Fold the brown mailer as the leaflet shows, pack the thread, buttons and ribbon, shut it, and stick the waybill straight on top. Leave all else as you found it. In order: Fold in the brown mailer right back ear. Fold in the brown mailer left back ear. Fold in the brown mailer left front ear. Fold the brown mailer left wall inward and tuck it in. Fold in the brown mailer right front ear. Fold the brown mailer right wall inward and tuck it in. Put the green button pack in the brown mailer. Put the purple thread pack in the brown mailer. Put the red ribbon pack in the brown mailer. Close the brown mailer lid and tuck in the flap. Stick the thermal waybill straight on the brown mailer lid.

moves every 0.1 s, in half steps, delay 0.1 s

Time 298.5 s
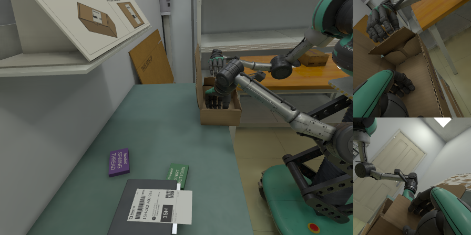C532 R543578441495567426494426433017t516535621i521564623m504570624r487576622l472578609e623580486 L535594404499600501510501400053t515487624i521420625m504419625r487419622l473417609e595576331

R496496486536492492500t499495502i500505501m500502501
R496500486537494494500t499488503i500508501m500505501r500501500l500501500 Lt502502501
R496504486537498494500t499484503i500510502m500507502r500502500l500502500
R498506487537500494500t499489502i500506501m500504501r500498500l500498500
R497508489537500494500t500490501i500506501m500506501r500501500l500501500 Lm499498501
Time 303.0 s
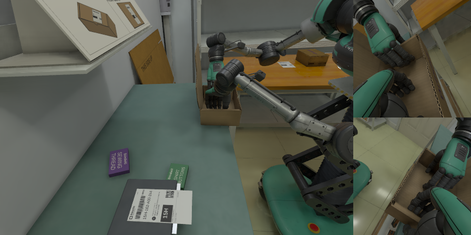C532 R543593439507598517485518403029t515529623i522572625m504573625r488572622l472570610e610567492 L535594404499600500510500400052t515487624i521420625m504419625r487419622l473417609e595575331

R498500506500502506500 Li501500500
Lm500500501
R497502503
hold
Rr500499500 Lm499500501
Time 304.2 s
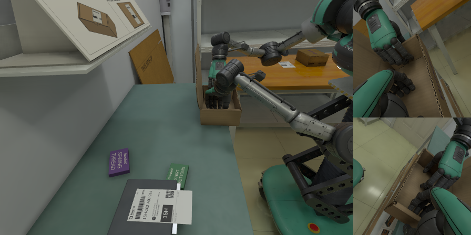C532 R543593440502599511483511402026t516530623i521571625m504572625r488571622l472568610e613569494 L535594405499600500509501400053t515487624i522420625m504420625r487419622l473417609e595575331

R499500502494500500500t500501500i500495499m500498499l500499500 Li499500500
hold
Rt500501500r500499500
Lt502500501m500499501
Rm500499500
Rr500499500
hold
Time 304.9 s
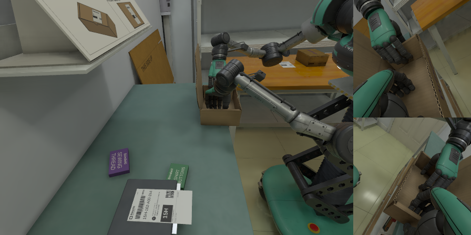C532 R543593440501600507483507402024t516531623i521569625m504571625r488570622l473567610e614569494 L535594404499600500510500400052t515487624i521420625m504419625r487419622l473417609e595575331

Rm500498500 Lm500500501
Rr500499500l500499500
Ri500496499 Lt501500500
Rt500501500
R498500501i500496500r500498500
R498498499i500496500
R498496499
Rt500502500i500495499m500498500r500498499l500499499
Rt500503500i500494499m500498500
Rt500505499m500497500l500499500
Rt500506498i499493498m500497499l500499500
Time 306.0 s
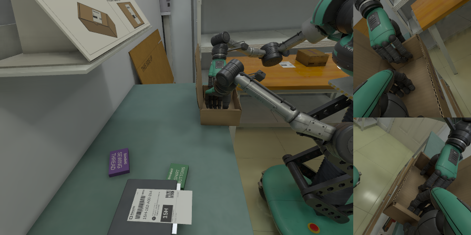C532 R543592439501600507483507402020t516533623i521567625m504568625r488567621l472565609e614569494 L535594404499600500510501400052t515487624i521420625m504419625r487419622l473417609e595575331

Rt500508498i499492498m500496499l500498500
Rt500509498 Lm499500500
R499500502498500501500t501510497i500491498m500496499
R499500504493500502500t501511497i500490498r500499500
R499500504489500501500t501512496i500489497m500495498l500499500
R499498504487500501500t501513496m500494498e512502510 Li501500500
R497498503489500501500t501514495i499488496r500498500
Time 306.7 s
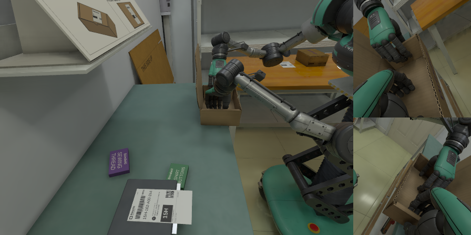C532 R543592439500600501483501401017t516534623i521566626m504567625r488567621l472563609e616570495 L535594404499600500510500400052t515487624i521420625m504419625r487419622l473417609e595575331

R498500501493500502500t501515495i499488497 Lm500501501
Rt501516494i499487496m500494498r500497499
hold
Rt502518493i499486496m500494498l500499500
Rt502520492m501493498
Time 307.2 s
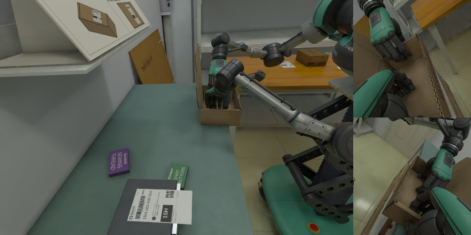C532 R543592439499600497483497402016t516535623i521565625m504566625r487566621l472563609e617570496 L535594404499600500510500400052t515487624i521420625m504420625r487419622l473417609e595576331

hold
Rt503522491i500484495
hold
R498498499t503524490i499483495m500492498l500499500
Rt503525489i499482494m500491497
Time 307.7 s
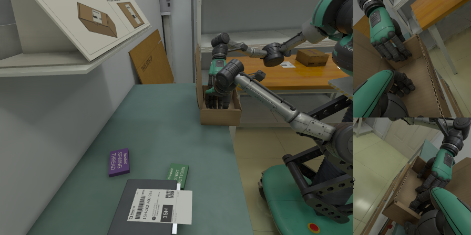C532 R543592439499600497483497402016t516535623i522565626m504566625r487566621l472563609e617570495 L535594404499600500510500400052t515487624i521420625m504420625r487419622l473417609e595576331

R498498499t503527488l500498500
Rt503528487i499481493m500491496r500498500
Rt503529487m500490497 Lt501499501
Rt503530486i499481493r500498500l501498500
Rt504531485i499481493r500497500
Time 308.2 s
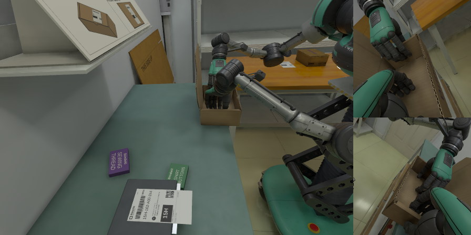C532 R543592440499600497483497402012t516536623i521562625m504564625r487564621l472561609e617570496 L535594405499600500510500400052t515487625i521420625m504420625r487419622l473417609e595575331

R499498498t504532484i499481493m500491497r500497499l501497499 Lt501499500
Rt504532484i499482493r501497499l500497499
Rr501497499l500497499 Lm500499501
Rt504530484r500498500 L501516496t501497500i499500500m500498501
R497504495
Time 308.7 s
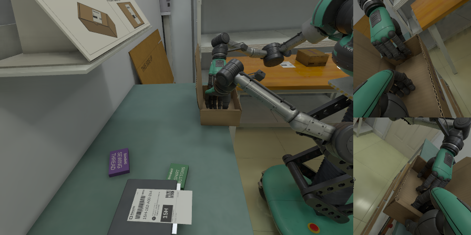C532 R543592440499600497483497401004t516539622i520558624m504559624r488560620l472560609e617570496 L535594404499600500510500400053t515488625i521420625m504421625r487419622l473417609e595575331

R497514495
R499522498 L502516499t501497500
R499530498r500498500l500497500 Lm501498501
R497532497t504529485i500483493m501493497l500498500 L500518500t501497499m501498501
hold
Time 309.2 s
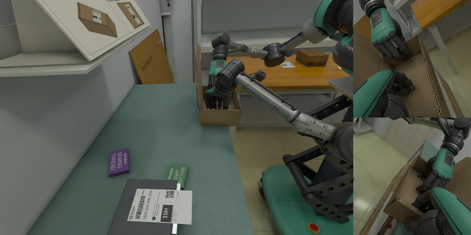C532 R543592440497600496483496401003t516540622i521558624m504559624r487560621l472560609e617570496 L535594404499600500510500401053t514487624i521420625m504420625r487419622l473417609e595575331

Rr500497499l501497499 Lt502496500m501498501
R499530498 L500518500i501500500m501497501
hold
R499530498
Lt503496500
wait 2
R499528498501500496500 L500516500
R499526498 L500512500
R501524498 L500494500501500498500
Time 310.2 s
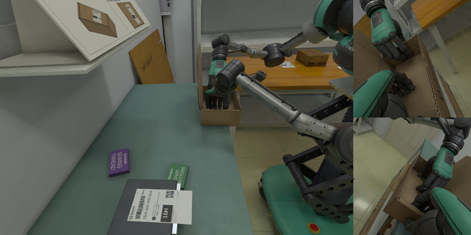C532 R543593440497600496484496401003t516540622i522557624m504559623r487560621l473560609e617570496 L535594404499600500510500401052t514487624i521419625m504419625r487419622l473417609e595576331

R501520498 L501468498i499501501
R501516498 L499434498t500501500i499500500
R502512501 L502408494t498503500m499502499
R501510502502500499500 L507410483501496498500
R502508509 L513424470501490498500t499503500m500501499r500499500l500499500
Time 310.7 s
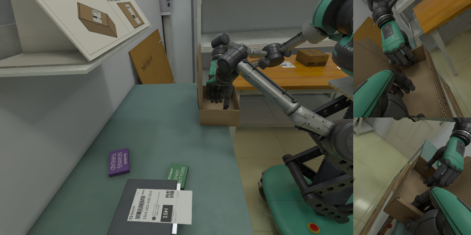C532 R543593440498600497484496401003t516540622i522558624m504559624r487560621l473560609e617570496 L536579403499600501511501401051t516485624i521420625m504419625r487419622l473417609e591571330

R502506521501498498500 L507454460500476500500t500507500i500494500m500494500r500494500l500494500
R504506537 L498482456500464500500t500510500i500490500m500490500r500490500l500493499
R503504547501498498500 L491500454500456500500
R502504551 L486506454500452500500m500496500l500497499
R502504551502498501500 L487510452500452500500
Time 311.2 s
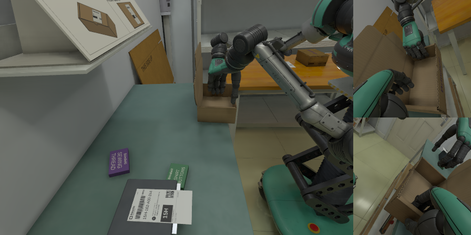C532 R543592446499600497485497401003t517540622i522559625m504559624r487559621l473559609e619569498 L536571392499600501536502407069t515495624i521411625m504411625r487410622l473412610e594572324

R503504549502496501500 L487510452500452500500e528516481
R502504551 L486508454501450498500
R502504551500496500500t502528485i498481492l499500500 L484508454499450498500
R502504542 L480510455498452499500
R502502530 L475510455498452499500
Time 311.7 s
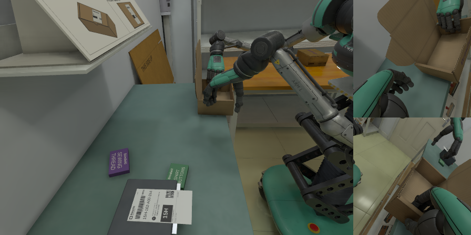C532 R544593461498600497488497401003t517540622i523559625m504559624r487559621l473559609e622566503 L532573378499600501577501437072t515496624i521410625m504410625r487409622l472408608e601576317

R501502519 L473510457498452499500
Rl501499500 L468508459498452499500
L470508468500458500500
L475506478500470500500
L485504487498482499500
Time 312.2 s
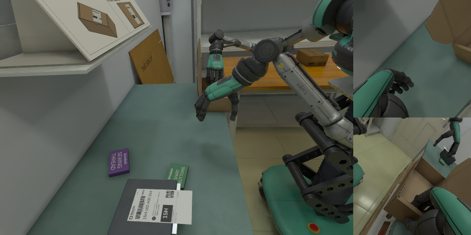C532 R544593464498600497488497401003t517540622i524558625m504559624r487559621l473559609e623566504 L524575368499600502597501474072t515496624i521410625m504410625r487409622l472408608e602576317

hold
hold
hold
B503504500
B509513500
